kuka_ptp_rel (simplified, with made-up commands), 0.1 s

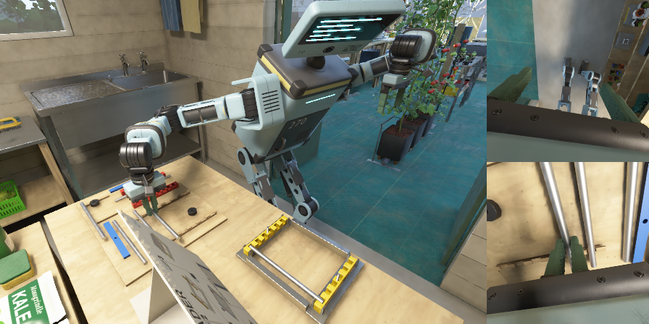R joints -44 42 80 105 79 -95 -41, 92 -686 47, 0 1 -100, 14 -99 -1, 11. L joints 148 46 -87 127 -59 97 -97, 352 175 275, 0 0 -100, 0 -100 0, 110. Torso joints 377. Base. Camera 782 -807 597, -70 50 -51, 59 81 -2

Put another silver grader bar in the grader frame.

R: PTP_REL {A1 -0.55, A2 0.61, A3 2.42, A4 0.89, A5 1.16, A6 -2.06, A7 1.15}
R: GRIP(0.0)
